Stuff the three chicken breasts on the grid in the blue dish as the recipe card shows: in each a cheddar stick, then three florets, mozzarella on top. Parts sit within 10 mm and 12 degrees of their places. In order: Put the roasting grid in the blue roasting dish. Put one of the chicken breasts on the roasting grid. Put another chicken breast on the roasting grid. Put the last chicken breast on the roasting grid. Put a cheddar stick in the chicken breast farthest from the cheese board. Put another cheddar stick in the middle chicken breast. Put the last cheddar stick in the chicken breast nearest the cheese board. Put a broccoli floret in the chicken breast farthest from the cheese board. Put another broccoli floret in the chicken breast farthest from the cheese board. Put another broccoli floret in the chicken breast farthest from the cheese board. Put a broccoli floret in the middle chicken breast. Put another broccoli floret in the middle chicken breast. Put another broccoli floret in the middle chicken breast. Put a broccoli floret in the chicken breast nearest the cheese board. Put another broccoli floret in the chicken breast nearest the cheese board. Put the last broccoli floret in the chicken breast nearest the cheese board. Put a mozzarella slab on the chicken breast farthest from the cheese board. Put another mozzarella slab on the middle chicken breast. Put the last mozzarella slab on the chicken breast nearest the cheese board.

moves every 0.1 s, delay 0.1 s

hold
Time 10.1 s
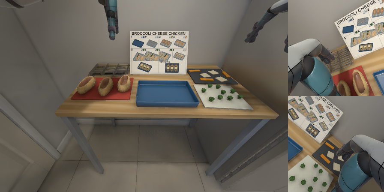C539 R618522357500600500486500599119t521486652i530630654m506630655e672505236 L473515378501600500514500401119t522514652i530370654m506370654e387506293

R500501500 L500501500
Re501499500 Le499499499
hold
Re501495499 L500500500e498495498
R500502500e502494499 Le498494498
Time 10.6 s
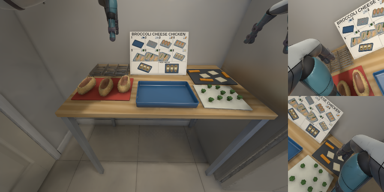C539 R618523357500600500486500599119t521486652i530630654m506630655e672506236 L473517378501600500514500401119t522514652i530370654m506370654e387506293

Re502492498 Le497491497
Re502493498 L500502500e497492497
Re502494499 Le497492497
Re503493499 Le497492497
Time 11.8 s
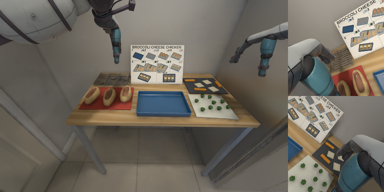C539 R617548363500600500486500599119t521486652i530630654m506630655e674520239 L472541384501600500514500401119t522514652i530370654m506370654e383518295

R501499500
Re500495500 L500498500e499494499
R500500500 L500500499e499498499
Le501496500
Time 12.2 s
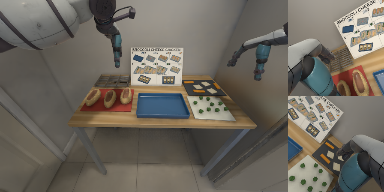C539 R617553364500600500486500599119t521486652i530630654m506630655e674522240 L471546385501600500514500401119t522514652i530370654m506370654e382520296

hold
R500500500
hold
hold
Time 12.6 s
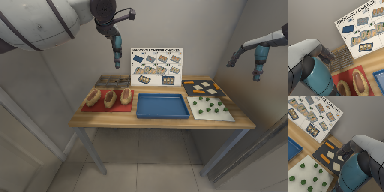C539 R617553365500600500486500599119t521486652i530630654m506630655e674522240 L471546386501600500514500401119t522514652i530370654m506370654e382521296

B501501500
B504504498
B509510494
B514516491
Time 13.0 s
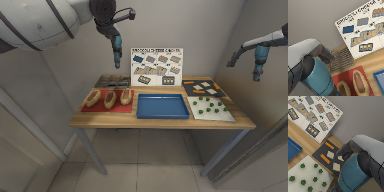C539 R616553365500600500486500599119t521486652i530630654m506630655e674522241 L471546386501600500514500401119t522514652i530370654m506370654e382521295

B519522488
L497502502 B524527486
B528531484
B530533482
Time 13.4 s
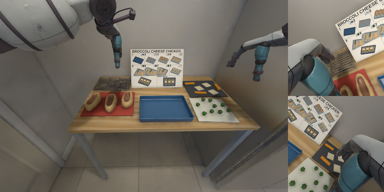C539 R617553365500600500486500599119t521486652i530630654m506630655e676522240 L471546386501600500514500401119t522514652i530370654m506370654e383521294

B532535481
B533536480
B533536480
B531534481
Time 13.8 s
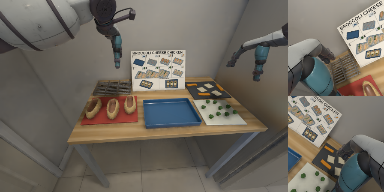C539 R617553365500600500486500599119t521486652i530630654m506630655e674522240 L471546386501600500514500401119t522514652i530370654m506370654e382521296

B529532483
B526529484
B523525486
B519520489
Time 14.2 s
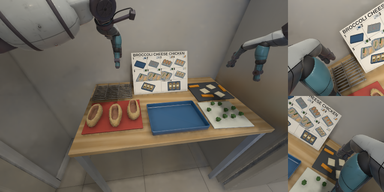C539 R617553364500600500486500599119t521486652i530630654m506630655e676522240 L472547385501600500514500401119t522514652i530370654m506370654e383520294

B513515492
B508509495
hold
hold
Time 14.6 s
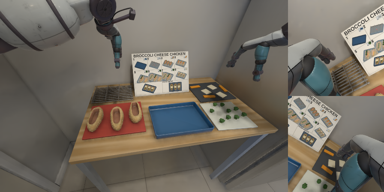C539 R617553364500600500486500599119t521486652i530630654m506630655e675522240 L472547385501600500514500401119t522514652i530370654m506370654e383520295

hold
hold
hold
hold
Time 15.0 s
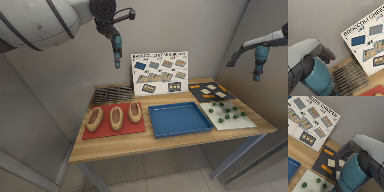C539 R617553365500600500486500599119t521486652i530630654m506630655e674522240 L471546386501600500514500401119t522514652i530370654m506370654e382521296

hold
hold
hold
Le500492498
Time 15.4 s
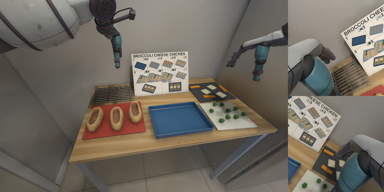C539 R617553364500600500486500599119t521486652i530630654m506630655e674522240 L471546386501600500514500401119t522514652i530370654m506370654e382521296

Le498480494
Le499471492
Le500468491
Le500469490
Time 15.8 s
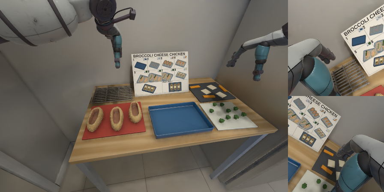C539 R617553365500600500486500599119t521486652i530630654m506630655e675522240 L472546386500600500514500401119t522514652i530370654m506370654e382513294

L499499500e501470490
Le502471490
Le503472490
Le506469490
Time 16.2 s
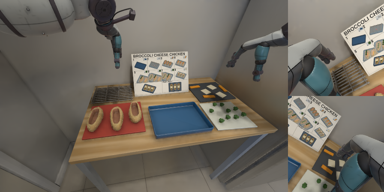C539 R617553364500600500486500599119t521486652i530630654m506630655e674522240 L471547386501600500514500401119t522514652i530370654m506370654e382501290

Le507470490
Le508471490
L499500500e508476492
hold
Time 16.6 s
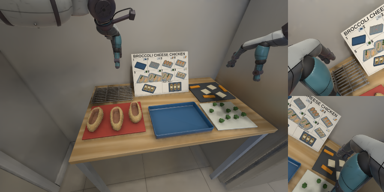C539 R617553364500600500486500599119t521486652i530630654m506630655e674522240 L472546386501600500514500401119t522514652i530370654m506370654e385488286

hold
hold
hold
Ri498500500m500488500
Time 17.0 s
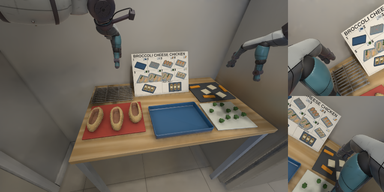C539 R617553364500600500486500599119t521486652i530630654m506630655e675522240 L471546386501600500514500401119t522514652i530370654m506370654e386485284

Ri495500500m500458491
Ri493500499m501433464
Ri494500499m503440445
Rm501467454
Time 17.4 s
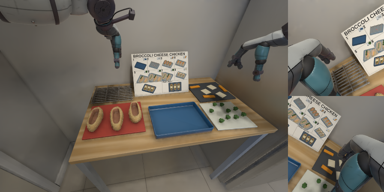C539 R617553364500600500486500599094t521486652i525629653m508573633e674522240 L471546386501600500514500401119t522514652i530370654m506370654e386485284

Rm500491475
Rm501497491
Rm501500494
Rt500501500i499495501m501500496 Lt500499500i500501500m500501500
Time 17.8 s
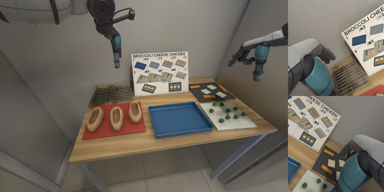C539 R617553364500600500486500599085t521486652i522629653m508554596e674522240 L471546386501600500514500401119t522514652i530370654m506370654e386485284

R503504504500504500500t500504501i499489502 L498505503500504500500t500496501i500504501m500504500
R508508511500509500500t500507501i500486502 L495513506500510500500i500505501m500505500
R512513517500513500500t500509501i500487501 L491520510500515500500t500494501i500506501m500505500
R514516521500516500500t500510500i500489500 L489522512500517500500t500496501i500502500m500501500e486521500
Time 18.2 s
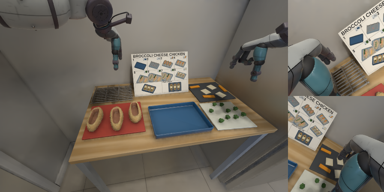C539 R618555367500600500492500600076t522490653i521619654m509554593e674519241 L470549387500600500507500400117t522511653i530374654m506373654e384488285

R516518523501518499500t500511500i500489500 L489524513500518499500t500488502i500506501m500503500e486522500
R518518523501519499500t499511500i500489494 L490523513500519499500t500499500i500501500
R517518522501519500500t499511500i501489488 L490523512500519499500t500494501i500504501
R517518523501519500500t500510499i502490484 L489524512500518499500t500505499i500498499
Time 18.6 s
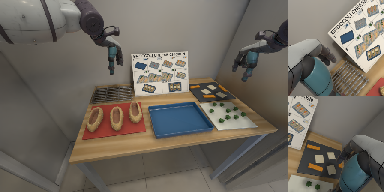C539 R626563377500600499521501598052t521505653i522601652m509554593e670507245 L466559393500600500478500403104t522503654i530380655m506377654e379497285

R517518523501519499500t501510492i503491486 L489525513500518499500
R517517523501519499500t502511484i502491492 L490524513500519499500e495525505
R517518523501519500500t503510482i501497497 L490524513500519500500
R517518523501518500500t501509487i500497499 L490523512500518500500
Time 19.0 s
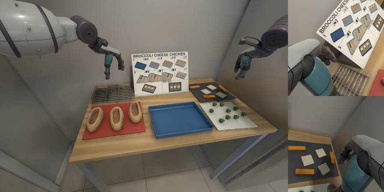C539 R633570386500600500547500589032t523519642i525589635m509554593e664497254 L461570398500600500452500412108t522506653i530378654m506377654e376508287

R517518523501518499500t500505494i500498500 L490524512500518499500
R517518523500519499500t500503498 L490524512500519499500
R516518523500519499500 L490524512500519500500
R516518523501519499500t500502500 L490524512500518500500e509524512
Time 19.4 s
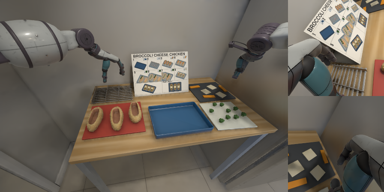C539 R641578396500600500569501573024t524526633i525587635m509554593e656492267 L457579403500600500430500429108t522506653i530378654m506377654e376521291

R517518522501518499500t500501500 L490524513500518500500
R518518522501518499500t500503500i500496499m500500499 L490523513500519500500
R517518522500519499500t500502500i500500499m499500500 L490524512500519500500
R517518522500519499500i500501500m500500501 L490524513500518500500
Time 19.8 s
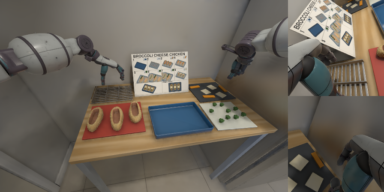C539 R648586405500600500586500551021t524528633i525585635m509555592e646491282 L453590408500600500413500450108t522506653i530378654m506377654e380532296

R516518523500518499500m500500501 L489524513500518501500
R517518523501518499500 L490524512500518501500
R517518523501519499500 L492520511500517500500e530512519
R517518522500519500500 L493518510499515500500
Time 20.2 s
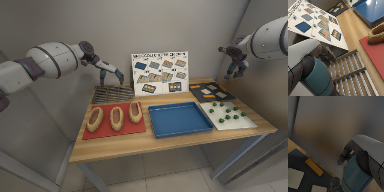C539 R655592413501600500596499530020t524530633i525587635m508554593e636496297 L449598413500600500404501472108t522506653i530378654m506377654e390542303

R515516519500516500500 L495511507500509501500
R512513515500513499500
R507507509501508499500
hold
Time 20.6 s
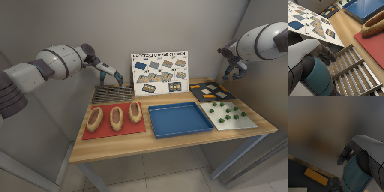C539 R661600422500600499600500504020t524530633i525587635m508554593e625507310 L447604415500600500401500486108t522506653i530378654m506377654e398545307

R501499499500500499500
hold
hold
L500506501
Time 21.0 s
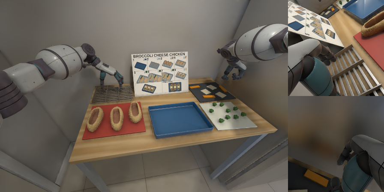C539 R662600422501600500600499503020t524530633i525587635m508554593e624509312 L447604416500600500401500485108t522506653i530378654m506377654e398545308

L499513501
L498519500
L498522500
L499521500
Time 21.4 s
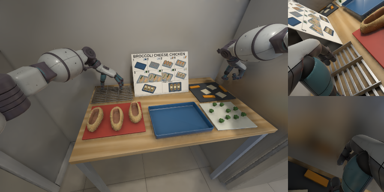C539 R662600422501600500600499503020t524530633i525587635m508554593e624509312 L446609416500600500401500485108t522506653i530378654m506377654e399547308

L500516500
L500509500
hold
hold
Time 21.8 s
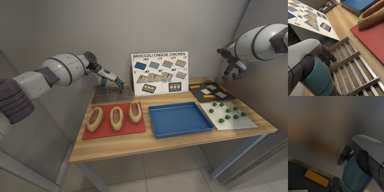C539 R662600422501600500600499503020t524530633i525587635m508554593e624509312 L446615416500600500401500485108t522506653i530378654m506377654e400551308

hold
hold
L500501500
L500502500
L500504500
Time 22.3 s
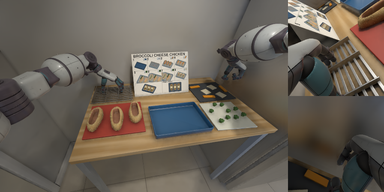C539 R662600422501600500600499503020t524530633i525587635m508554593e624509312 L446615416500600500401500485108t522506653i530378654m506377654e400551308

L500505500
L500505500
L500504500
L500504500
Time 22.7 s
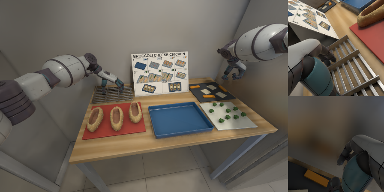C539 R662600422501600500600499503020t524530633i525587635m508554593e624509312 L446617416500600500401500485108t522506653i530378654m506377654e400552308

L500505500e501499501
L500500500
hold
hold
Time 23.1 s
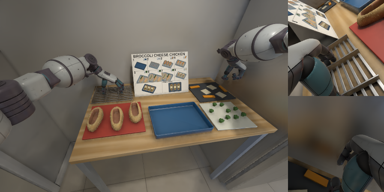C539 R662600422501600500600499503020t524530633i525587635m508554593e624509312 L446618416500600500401500485108t522506653i530378654m506377654e400552308

hold
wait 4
L500499500
hold
hold
